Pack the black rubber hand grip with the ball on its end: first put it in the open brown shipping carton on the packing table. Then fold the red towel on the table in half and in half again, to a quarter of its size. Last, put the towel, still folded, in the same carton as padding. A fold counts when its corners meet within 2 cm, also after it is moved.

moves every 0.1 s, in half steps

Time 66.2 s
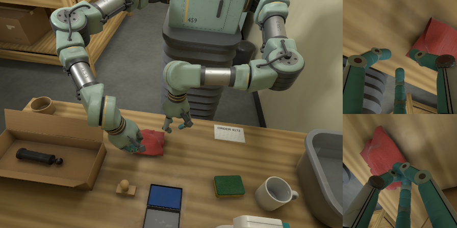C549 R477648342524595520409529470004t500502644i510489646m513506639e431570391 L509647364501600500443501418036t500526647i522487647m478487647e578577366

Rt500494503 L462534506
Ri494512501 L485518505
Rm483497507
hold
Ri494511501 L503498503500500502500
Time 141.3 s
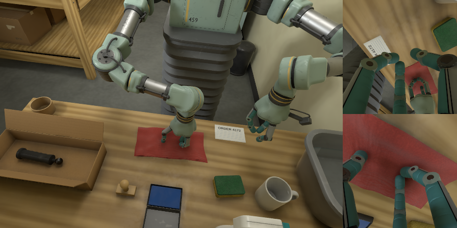C549 R518664358499600500600501495042t500433649i509504646m492505646e455596386 L579627348500600500499500400016t500529647i509495647m492495646e642567379

Rt500492499
Rt500492499
Rt500492499
Rt500492498
Rt500491498
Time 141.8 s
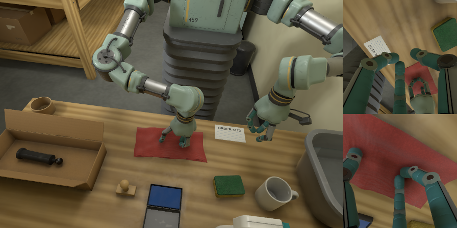C549 R519664358499600500600501495047t500424649i508504646m492504646e455596386 L579627348500600500499500400016t500529647i509495647m492495646e642567379

Rt500491497
hold
hold
Rt500499500
R495504503501500496500
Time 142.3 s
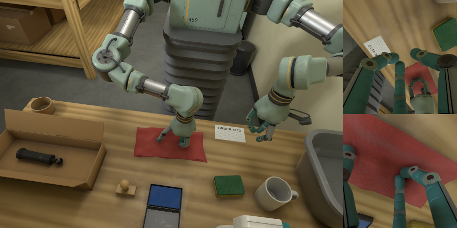C549 R518664358500600500600500495053t500415646i508505646m492504646e454596387 L579627348500600500498500400016t500529647i509495647m492495646e642567379

R493506503500500492500
R493506503500500492500
hold
R495506503
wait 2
Rt500507501
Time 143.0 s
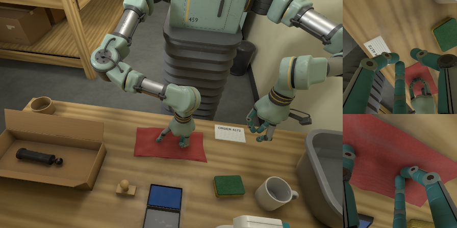C549 R518664358503600500600497495054t500414646i508505646m492505646e453597388 L579627348500600500499500400016t500529647i509495647m492495646e642567379

Rt500515504
Rt500518504
Rt500521504
Rt500521503
Rt500521502
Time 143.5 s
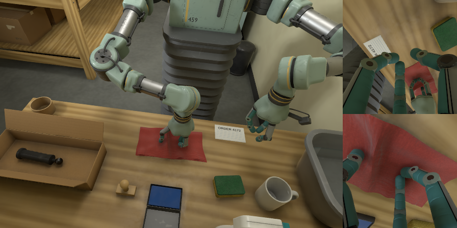C549 R517664358502600500600498494043t500430648i509505646m492505647e453596387 L579627348500600500498500400016t500529647i509495647m492495646e642567379

Rt500521501
Rt500520499
Rt500518498
hold
hold
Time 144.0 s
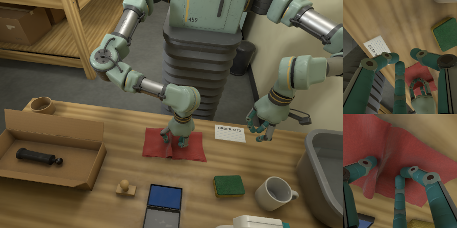C549 R518664358502600500600498495030t500450646i509505646m492505646e453596387 L579627348500600500499500400016t500529647i509495647m492495646e642567379

hold
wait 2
R501500504
R501494504
R503488505
R503486503
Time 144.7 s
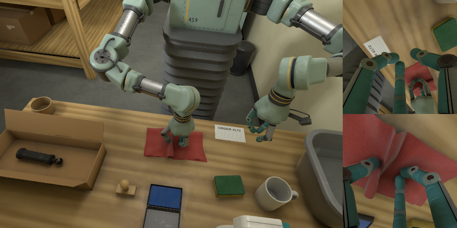C549 R518663358503600500600497495028t500454646i509505646m492505647e452596388 L579627348500600500499500400016t500529647i509495647m492495646e642567379

R503488503
R504496501
R504508501
R502516500
R502514502
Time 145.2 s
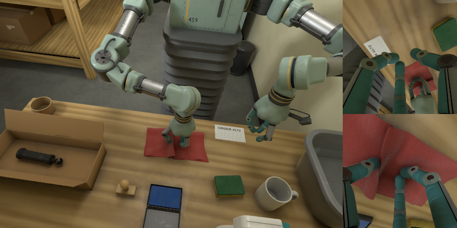C549 R519664358504600500600496494027t500454646i509505646m492505647e453597388 L579627348500600500499500400016t500529647i509495647m492495646e642567380

hold
Rt500501501
hold
R499506504
hold
Rt500482500
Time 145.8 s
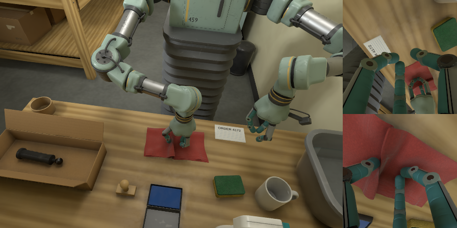C549 R519664358503600500600497494027t500454646i509505646m492505647e454597387 L579627348500600500498500400016t500529647i509495647m492495646e642567379

Rt500490502
Rt500491502
Rt500494502
Rt500492501
Rt500491501
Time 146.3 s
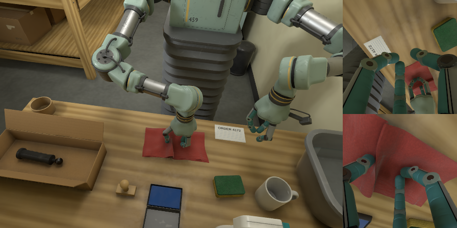C549 R520663358502600499600498495034t500444648i509505646m492505647e454596387 L579627348500600500499500400016t500529647i509495647m492495646e642567379

Rt500491501
Rt500491501
Rt500491500
Rt500491500
Rt500491499
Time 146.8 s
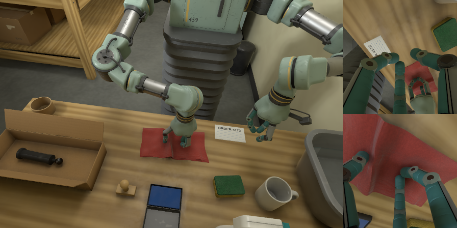C549 R520663358502600499600498495040t500435649i509505646m492505647e454596387 L579627348500600500499500400016t500529647i509495647m492495646e642567379

Rt500492499
Rt500492499
Rt500493500
Rt500494500
Rt500493499
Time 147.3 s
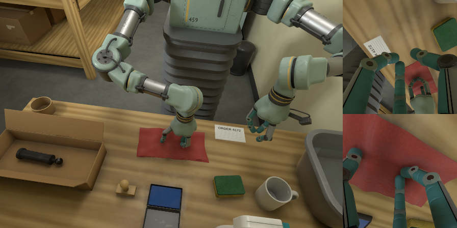C549 R519664358502600499600498495047t500425648i509505646m492505647e454596387 L579627348500600500499500400016t500529647i509495647m492495646e642567379

Rt500492498
Rt500492498
R495498503
R495490503t500496499
R497484503
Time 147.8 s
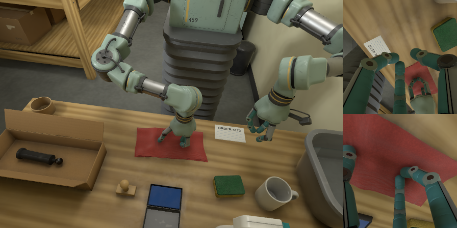C549 R519663358503600500600497495053t500415646i508505646m492505647e454596387 L579627348500600500499500400016t500529647i509495647m492495646e642567379

R503482503
R507488504
R510498502
R508512502
R504520501
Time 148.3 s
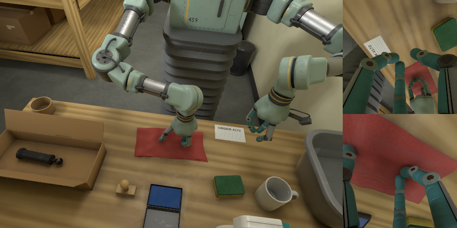C549 R521663358504600500600496495054t500415646i508505646m492505647e454596387 L579627348500600500499500400016t500529647i509495647m492495646e642567380

R500516502
hold
hold
hold
Rt500507501
Rt500515504
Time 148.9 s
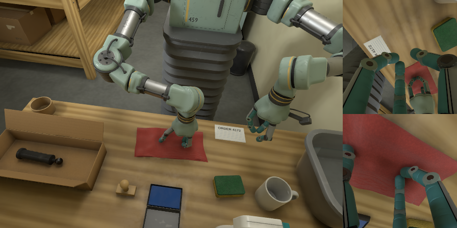C549 R521664358503600500600497495054t500414645i509505646m492505646e455597387 L579627348500600500499500400016t500529647i509495647m492495646e642567379

R497506503t500517504
Rt500521504
Rt500521503
Rt500521502
Rt500521501
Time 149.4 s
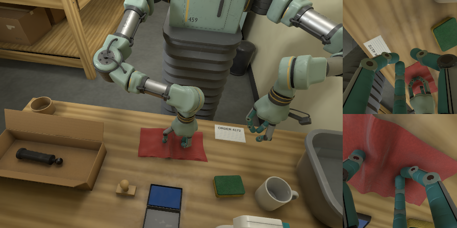C549 R520664358502600499600498494042t500432648i509505646m492505647e455596387 L579627348500600500498500400016t500529647i509495647m492495646e642567379

Rt500520499
Rt500518498
hold
hold
hold
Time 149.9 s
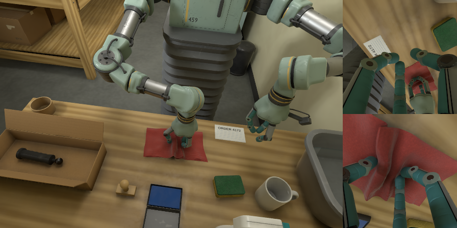C549 R521664358502600499600498495029t500451646i509505646m492505646e455597387 L579627348500600500499500400016t500529647i509495647m492495646e642567379

hold
hold
hold
Rt500520500
Rt500511505
Rt500512504
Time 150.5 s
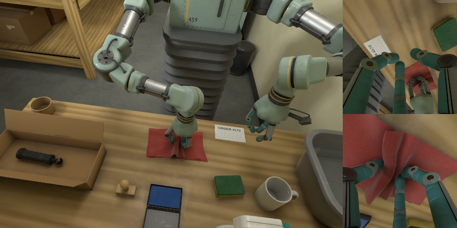C549 R520663358502600499600498494023t500460649i509505646m492505647e455597387 L579626348500600500498500400016t500529647i509495647m492495646e642567379

Rt500514502
Rt500519499
Rt500521498
Rt500520497
Rt500520495
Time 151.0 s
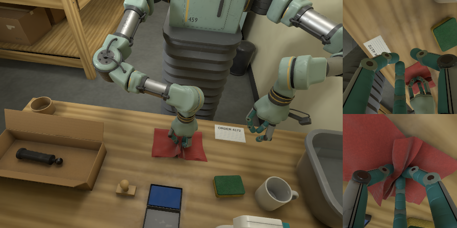C549 R520663358503600499600497495009t500483648i509506647m492506647e455596387 L579627348500600500499500400016t500529647i509495647m492495646e642567379

hold
Rt500511497
hold
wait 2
R499506506
R499500506
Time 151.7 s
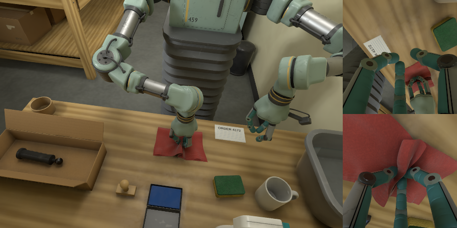C549 R520663358504600499600496495008t500488648i509509647m492509647e455597387 L579627348500600500499500400016t500529647i509495647m492495646e642567379

R499492506
R499482504502500500500
R499466504502500502500
R499452504499500504500
R499440504499500506500
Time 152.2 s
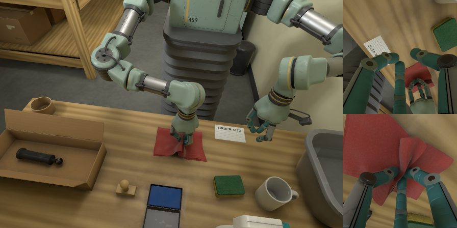C549 R521658358502600500600498495007t500489648i509509647m492509647e454594386 L579627348500600500499500400016t500529647i509495647m492495646e642567380

R497434503
R498426502501500504500
R498420502
R498418502
R499420504
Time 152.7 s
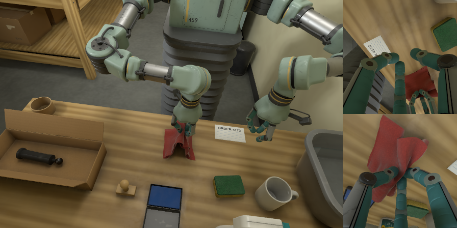C549 R520643358500600500600500495007t500489648i509509647m492509647e454584382 L579627348500600500499500400016t500529647i509495647m492495646e642567380

R497426503
R497434503
R497444503
R498456502
R498468502
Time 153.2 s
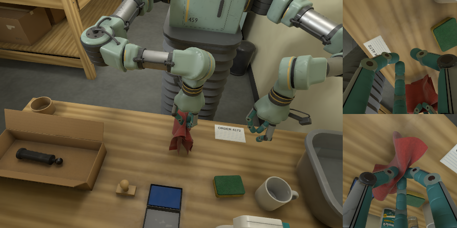C549 R520631358500600500600500495007t500489648i509509647m492509647e454576381 L579627348500600500498500400016t500529647i509495647m492495646e642567380

R498480502
hold
R499494504
hold
hold
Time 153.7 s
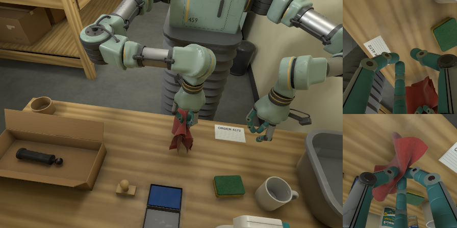C549 R520630358500600500600500495007t500489648i509509647m492509647e454574380 L579627348500600500499500400016t500529647i509495647m492495646e642567380

hold
hold
hold
hold
hold
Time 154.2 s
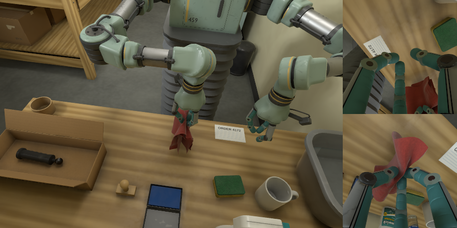C549 R520630358500600500600500495007t500489648i509509647m492509647e454574380 L579627348500600500499500400016t500529647i509495647m492495646e642567380

hold
hold
hold
hold
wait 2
R487512503
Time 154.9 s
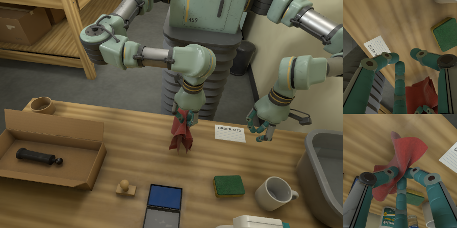C549 R520630358500600500600500495007t500489648i509509647m492509647e454574380 L579627348500600500499500400016t500529647i509495647m492495646e642567380

R472528504
R450536505
R433536506
R419532507
R414530508
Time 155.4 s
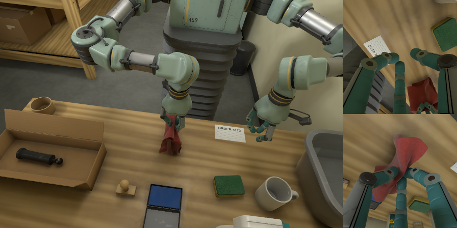C549 R509637359500600500600500495007t500489648i509509647m492509647e445578384 L579627348500600500499500400016t500529647i509495647m492495646e642567380

R414534508
R419538507
R423544508
R427550506
R429554507
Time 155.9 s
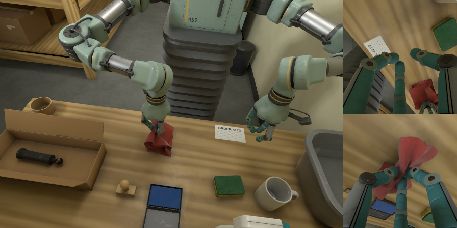C549 R493646360500600500600500495007t500489648i509509647m492509647e432582393 L579627348500600500499500400016t500529647i509495647m492495646e642567380

R429556507
R431558505
R433558506
R439552505
R450542505
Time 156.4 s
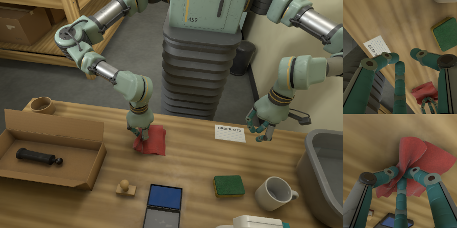C549 R479658360500600500600500495007t500489648i509509647m492509647e424588401 L579627348500600500499500400016t500529647i509495647m492495646e642567380

R466526505
hold
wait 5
R502500502
hold
hold
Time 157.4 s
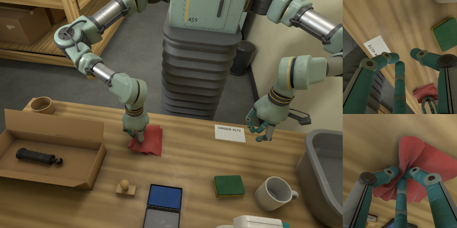C549 R476661360500600500600500495007t500489648i509509647m492509647e422589404 L579627348500600500499500400016t500529647i509495647m492495646e642567379

hold
R502494502
R506488501
R510476502
R516464501e505478485
R520450500
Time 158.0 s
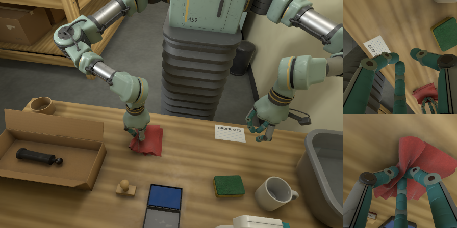C549 R477658360500600500600500495007t500489648i509509647m492509647e422588403 L579627348500600500499500400016t500529647i509495647m492495646e642567379

R527440500
R535430499
R545426500
R555422500
R562424499
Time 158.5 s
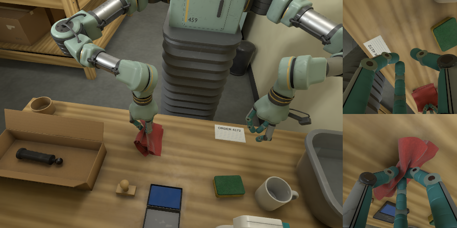C549 R485645360500600500600500495007t500489648i509509647m492509647e425580397 L579627348500600500499500400016t500529647i509495647m492495646e642567380

R570426499
R574432498
R578444499
R580458497
R578472499
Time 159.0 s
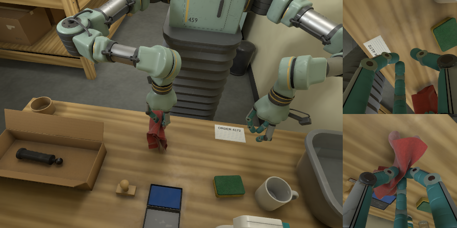C549 R500632359500600500600500495007t500489648i509509647m492509647e436574388 L579627348500600500499500400016t500529647i509495647m492495646e642567379

R574482498
R566488500
R553492499
R539494500
R524496501
